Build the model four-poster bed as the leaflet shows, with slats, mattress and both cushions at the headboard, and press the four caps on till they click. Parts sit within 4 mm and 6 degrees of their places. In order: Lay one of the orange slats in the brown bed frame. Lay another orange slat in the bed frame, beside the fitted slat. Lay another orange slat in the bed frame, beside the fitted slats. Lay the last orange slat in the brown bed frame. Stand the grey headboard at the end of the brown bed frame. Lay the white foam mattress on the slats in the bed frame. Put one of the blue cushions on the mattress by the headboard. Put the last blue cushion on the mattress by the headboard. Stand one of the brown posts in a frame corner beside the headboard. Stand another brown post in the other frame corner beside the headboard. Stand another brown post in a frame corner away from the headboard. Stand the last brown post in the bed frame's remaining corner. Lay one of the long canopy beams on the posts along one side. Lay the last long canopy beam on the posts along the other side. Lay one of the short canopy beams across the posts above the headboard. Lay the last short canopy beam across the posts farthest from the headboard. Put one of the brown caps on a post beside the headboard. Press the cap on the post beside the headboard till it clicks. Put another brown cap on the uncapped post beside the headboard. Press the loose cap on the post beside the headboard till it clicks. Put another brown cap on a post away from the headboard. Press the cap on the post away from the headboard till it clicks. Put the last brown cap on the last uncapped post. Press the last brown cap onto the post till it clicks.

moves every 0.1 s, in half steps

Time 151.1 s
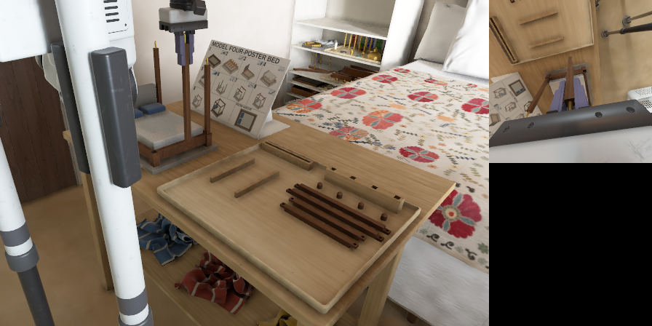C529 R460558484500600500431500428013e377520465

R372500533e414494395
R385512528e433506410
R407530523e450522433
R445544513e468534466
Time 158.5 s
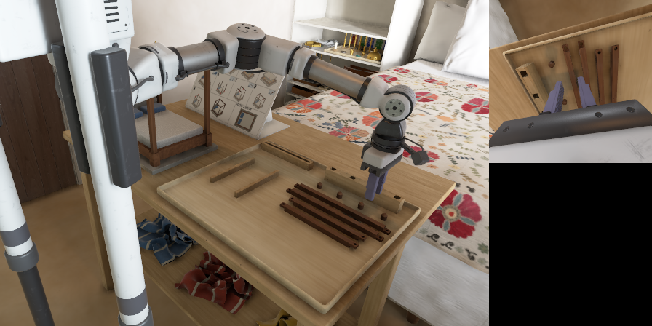C529 R581620434499600501431500427028e500542469

R500562498
R500570498500502500500
R500562498
R500548500
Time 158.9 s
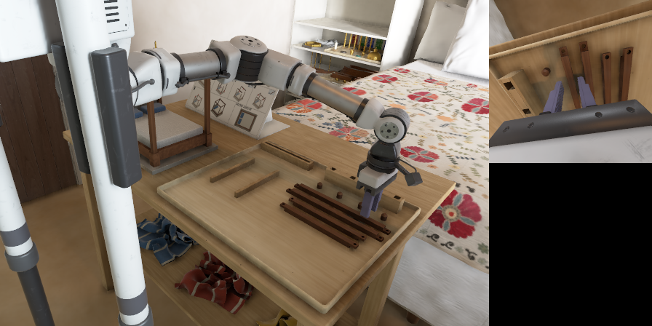C529 R581633434499600500431500428028e501549468

R500532500
R500522500
R500512500
hold
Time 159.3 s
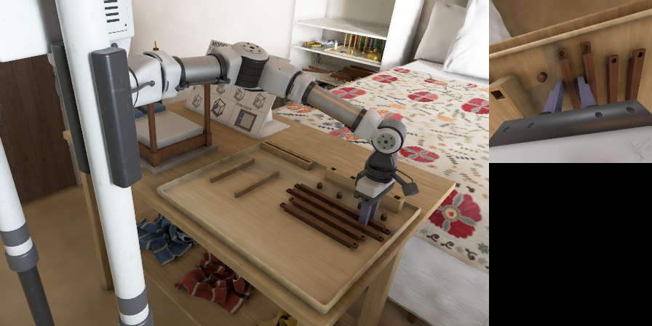C529 R581638434499600500431500428028e501552468

hold
R500500500500500500478
hold
hold
hold
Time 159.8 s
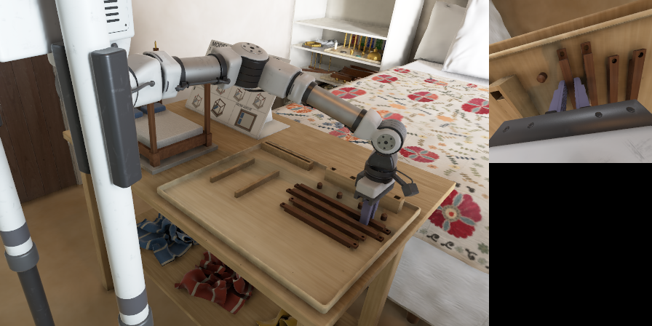C529 R581638434499600500431500428016e501552468

hold
hold
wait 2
R496472502
R488442509
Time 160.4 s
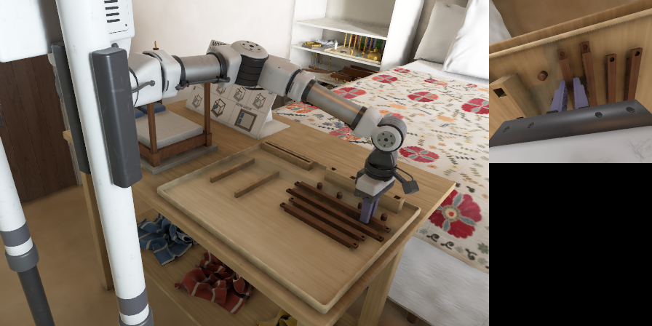C529 R580636434499600500431500428013e501551468

R469416526
R448408543
R433404560
R427406564
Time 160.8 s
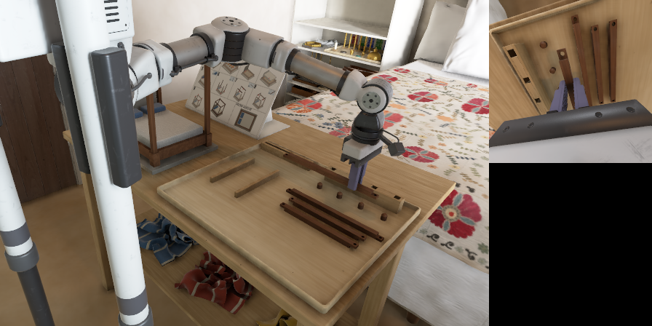C529 R569616443500600500431500428013e490540477

R426406566
R426406566
R424406566
R424408566
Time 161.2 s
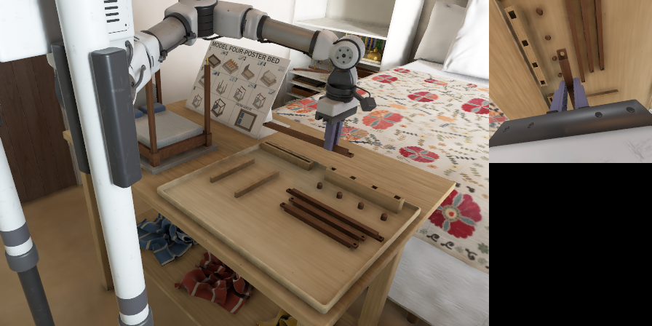C529 R554596457500600500431500428013e471528485

R423408564
R423408564e411462515
R426406566
R426406568
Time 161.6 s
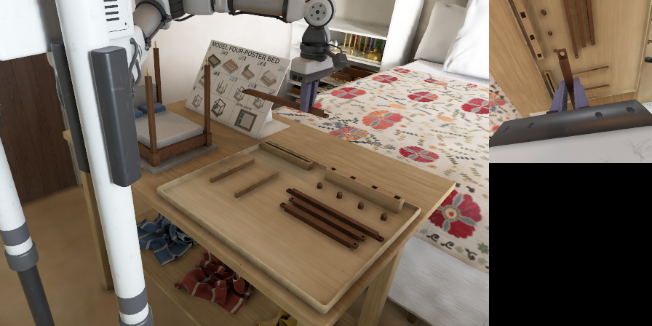C529 R539577470500600500431500428013e452519488

R426408566
R424410566
R420424571
R416440575500498502500
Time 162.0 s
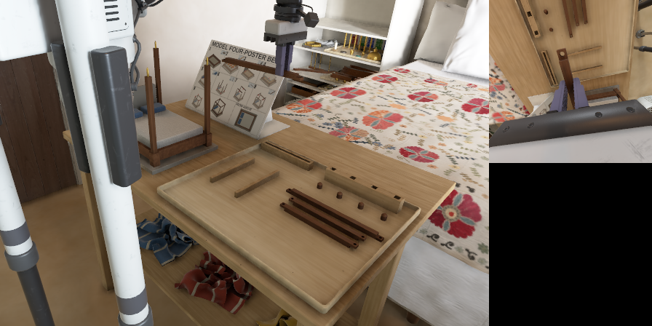C529 R522560484500600500431500428013e435513487

R410462581
R404480583
R399494588
R399500590
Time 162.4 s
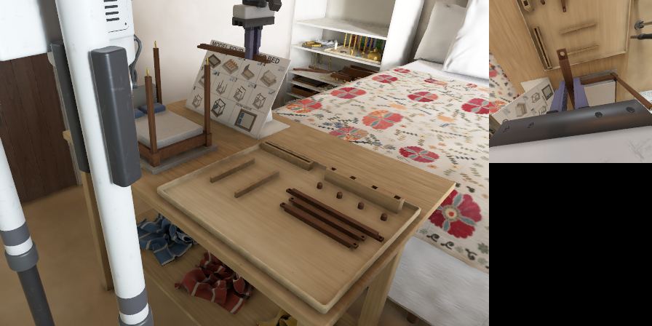C529 R502556502500600500431500427013e417514485

R399502590
R399502588
R397502590
R397502590
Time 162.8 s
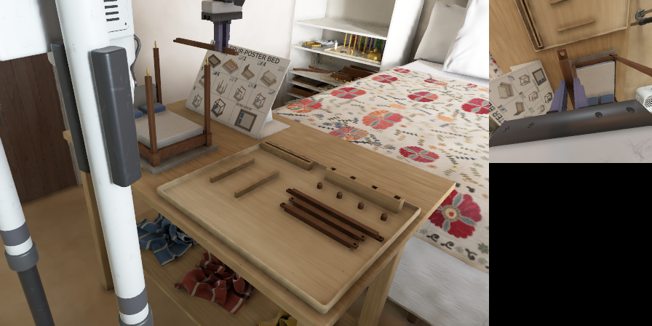C529 R481556520500600499431500428013e403518482

R399502590
R404502583
R429508560
R460514536
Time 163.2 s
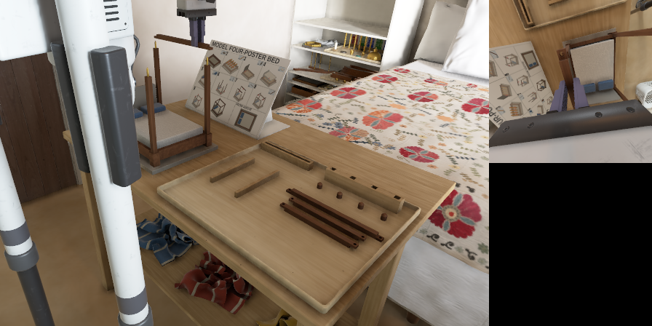C529 R464558535500600499431500427013e396521480

R483516517
R496512506
R500506500
hold
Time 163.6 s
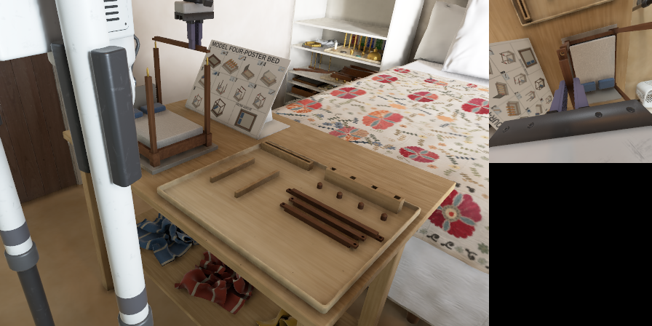C529 R462560536500600500431500427013e395523480

hold
hold
R502508500504500504500
R502516500506500506500
R500520500504500506500
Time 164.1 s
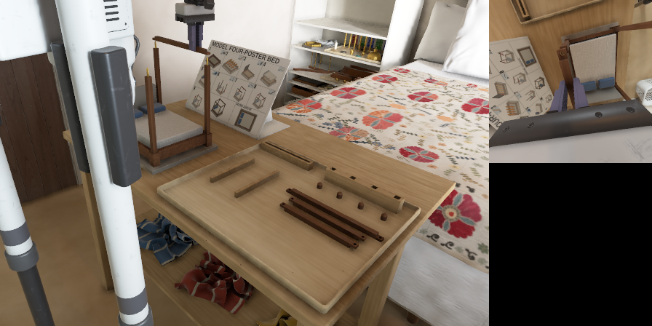C529 R463561536498600502431500427013e395523480

R500518500
hold
R500504500
R500500500
hold
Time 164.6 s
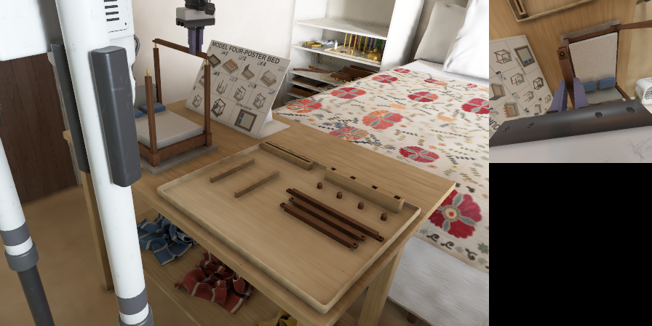C529 R463564536496600502431499427013e395523480

R500502500
R500512502
R500522502
R502522500
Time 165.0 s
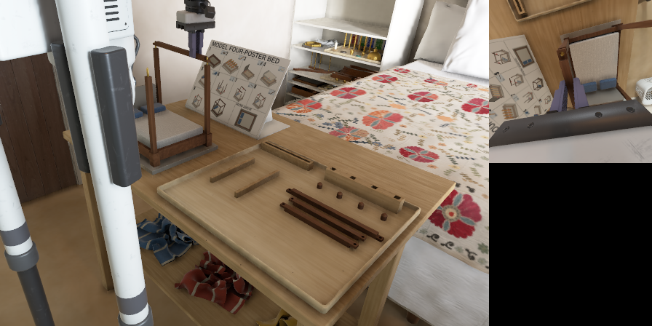C529 R463566536496600502431499427013e395525480

R500516500
R500508500
hold
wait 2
R500502500500500500515
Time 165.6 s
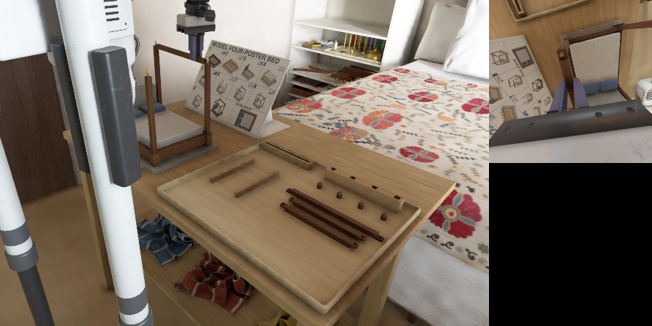C529 R463568536497600502431499427013e394526480

hold
hold
hold
hold
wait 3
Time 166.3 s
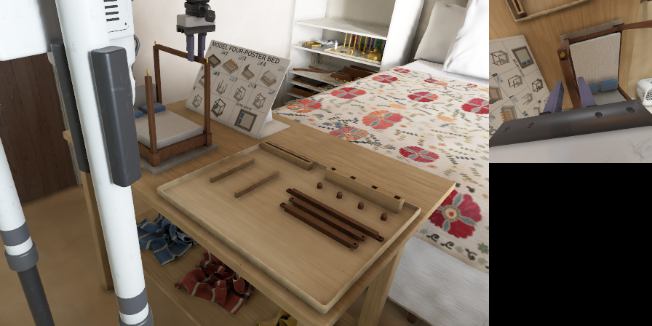C529 R463569536497600502431499427028e394526480

R502474498
R508450492
R530444468
R557460443
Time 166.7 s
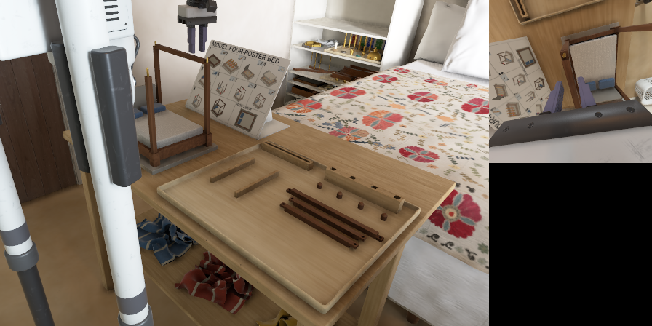C529 R464562535497600502431499427028e396522480

R578486424
R587508415
R591526411498500498500
R589538413
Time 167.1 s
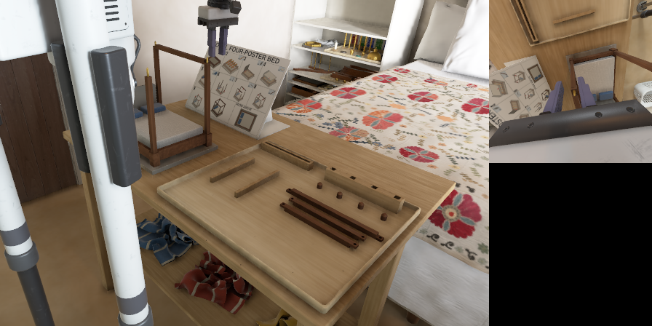C529 R483561517497600503431499427028e402519482

R587548413
R587552413
R587556415
R587556415498500498500
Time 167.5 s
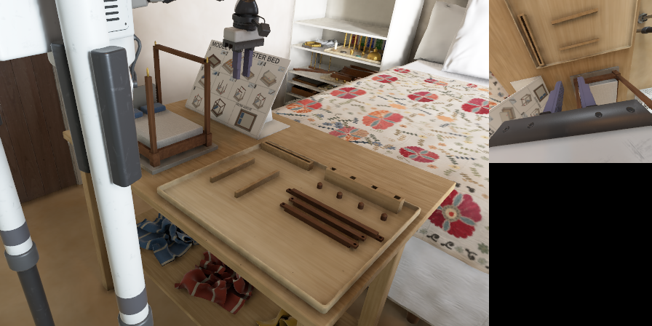C529 R499570501497600502431499427028e413521487

R587556415
R585554415
R585554415
R587554415498500498500
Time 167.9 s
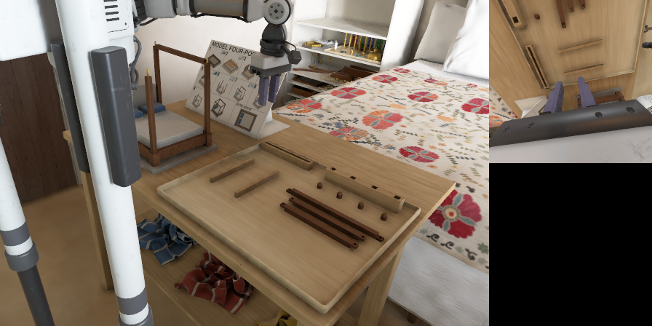C529 R519583482497600502431499427028e431524491

R587554413498502496500
R587554415
R585554415
R587554415
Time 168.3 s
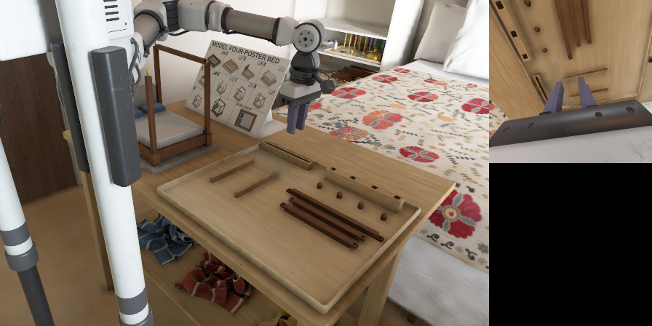C529 R537594464498600501431499428028e452528491

R587554413500500498500
R587554415
R585554415
R587554415498500498500
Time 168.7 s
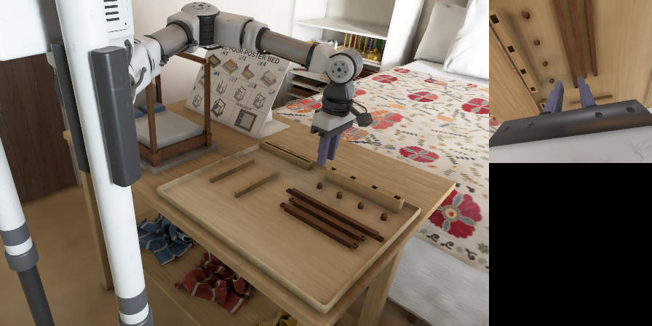C529 R553604448498600501431499428028e475534485

R586552417
R580550421
R563540438500500496500
R544526460
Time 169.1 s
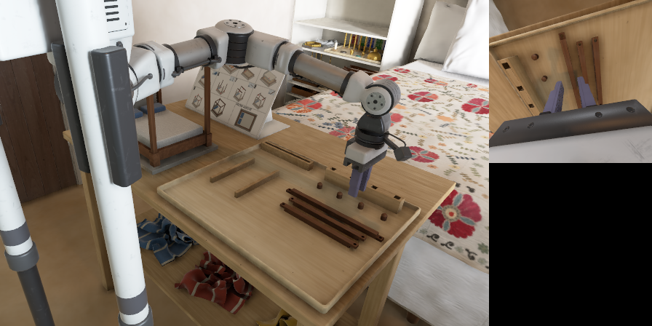C529 R571616430499600500431499428028e494541474

R525514479
R513506489
R506502496
hold
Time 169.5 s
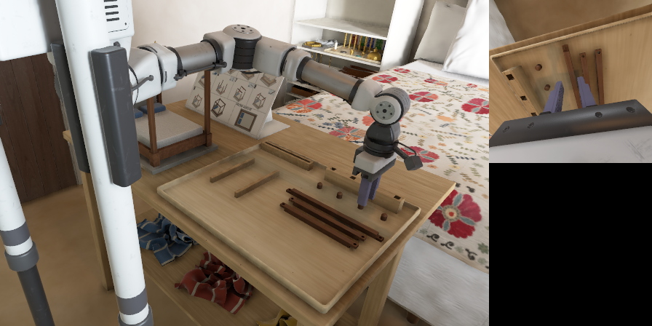C529 R574618427500600500431500428028e497543471

hold
hold
R500520500
R500542500
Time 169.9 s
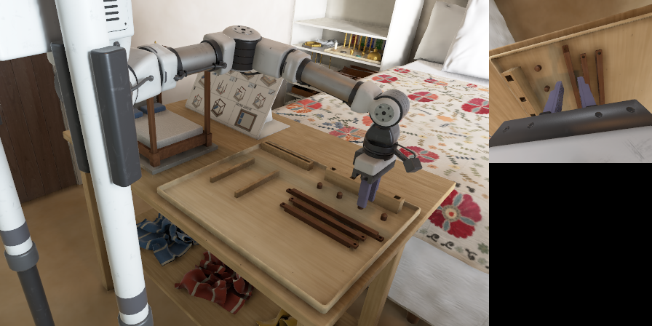C529 R574621427500600500431500428028e497543471

R500562500
R500568500
R500562500
R500550500
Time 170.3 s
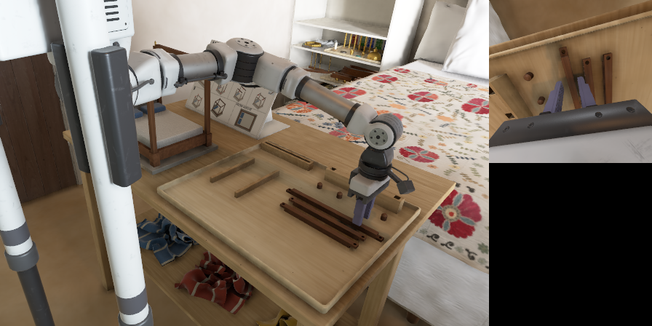C529 R574632427500600500431500428028e498550470

R500536500
R500524500
R500512500
hold
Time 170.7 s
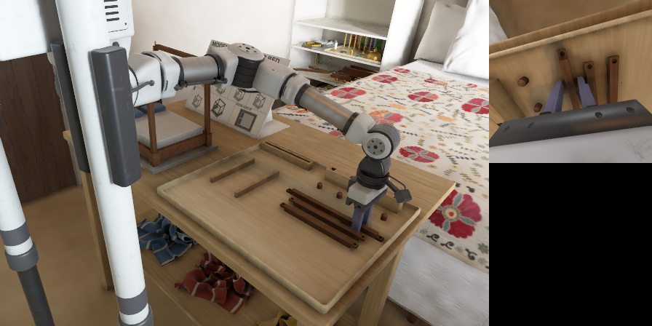C529 R574638427500600500431500428028e499553470

hold
R500500500500500500478
hold
hold
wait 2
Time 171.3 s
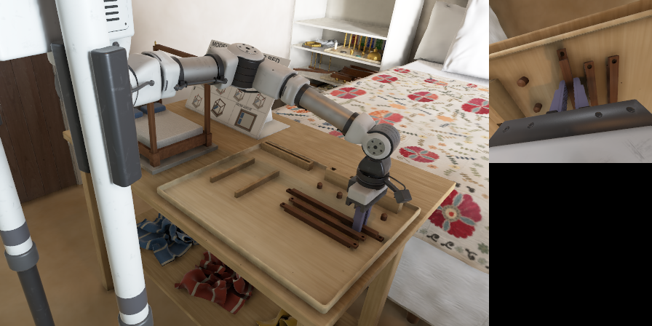C529 R574638427500600500431500428013e499553470

hold
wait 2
R496474502
R486446507
R459428520
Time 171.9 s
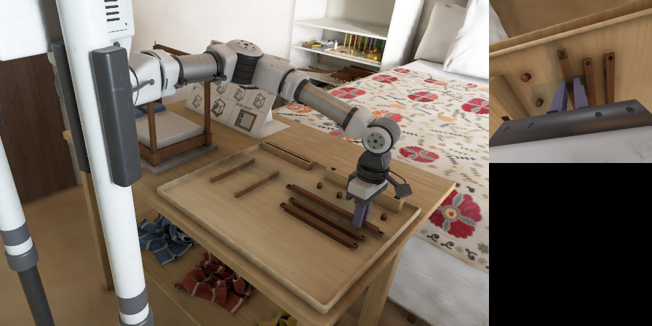C529 R573633427500600500431500428013e497550471

R428428536
R406432547
R395436552e399458560
R393438552
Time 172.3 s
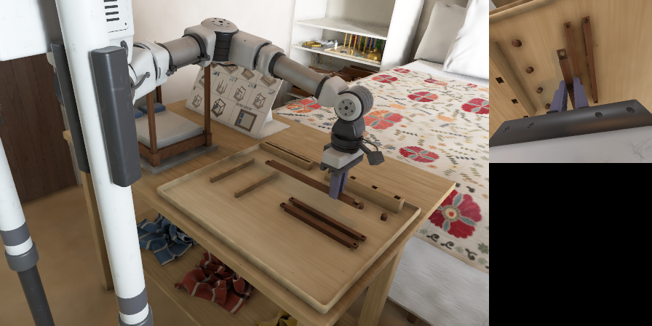C529 R556618436501600500431501428013e481540483

R391438552
R393436552
R393438554
R393438554
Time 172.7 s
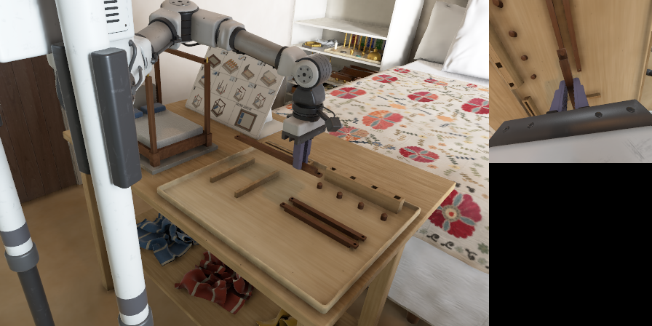C529 R534605447501600500431501428013e456531491

R391438552
R391436552
R393436552
R393438554
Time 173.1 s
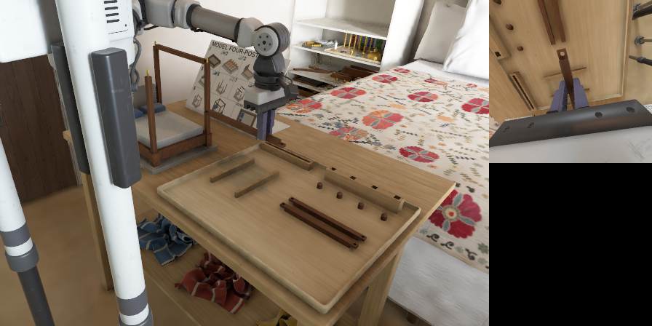C529 R512592457501600500431501428013e428524491

R393438554500500504500e368488471
R393438554
R393436552
R393436552
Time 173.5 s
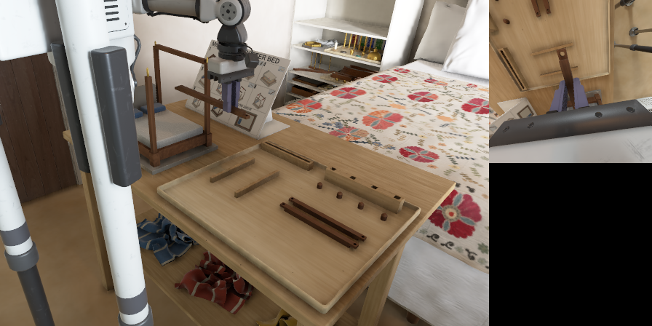C529 R493581467500600500431500428013e401522483

R393436552
R393438554
R393438554
R393440554498498502500e419478418
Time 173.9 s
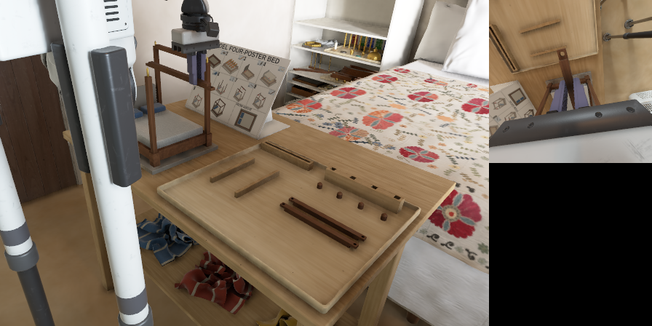C529 R471568477500600500431500428013e379524469

R391446554e429476418
R389456556e437474413
R387470556e446488421
R385486558e454494428
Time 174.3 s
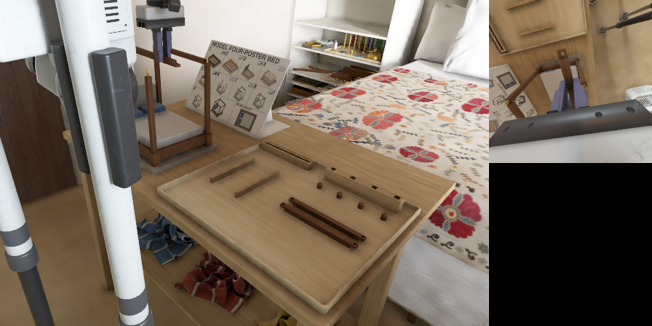C529 R445557490500600499431499427013e366520452

R391496554e462492434
R418506541e475496453
R451514525e485506475
R481516511
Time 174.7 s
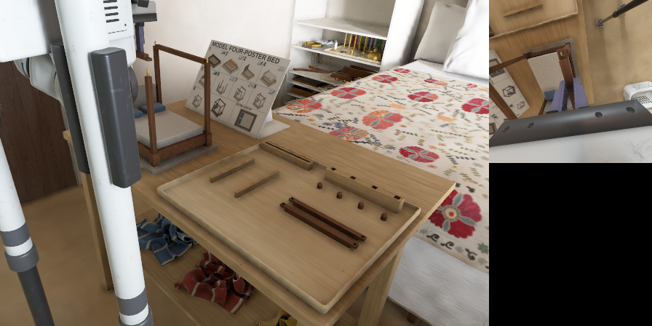C529 R428558498500600499431499427013e360520442

R494512504
R500506500
hold
hold
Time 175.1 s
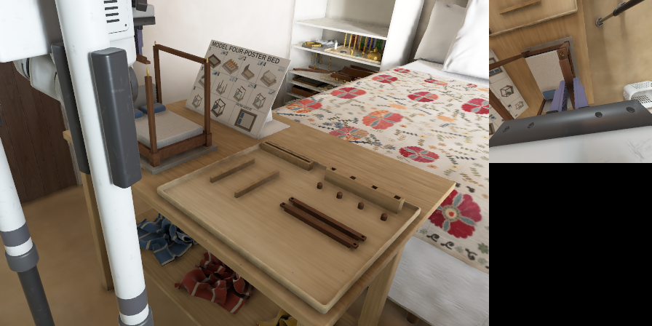C529 R427560499500600499431499427013e360520442

hold
R500508502
R500516502502502498500
R500520502
R500518500
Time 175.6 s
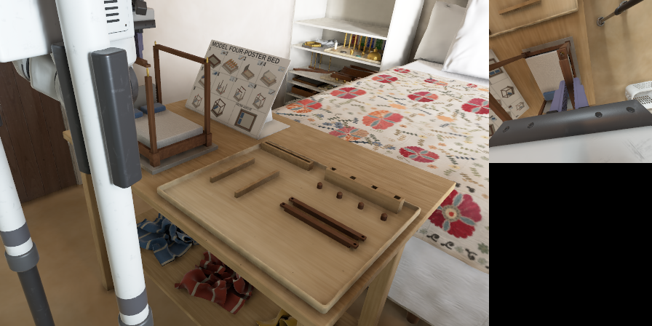C529 R427562499501600500431500428013e359522442

hold
R500504500
hold
hold
R500512500
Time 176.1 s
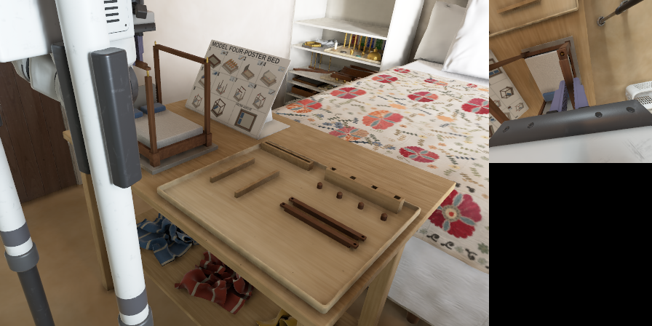C529 R427564499501600500431501428013e359523442

R500522498
R500524498500498502500
R498516500
R500508500
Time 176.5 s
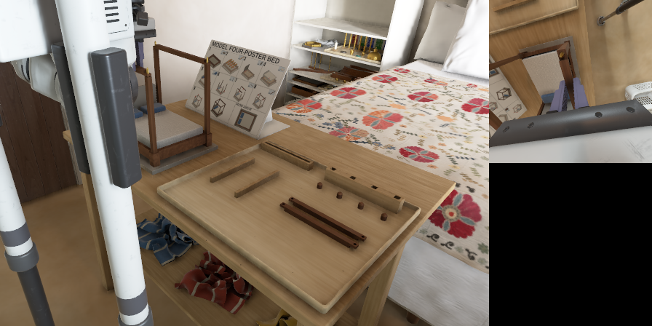C529 R427568499500600500431500427013e359525442

R500504500
hold
R500502500500500500500
R500502500500500500515
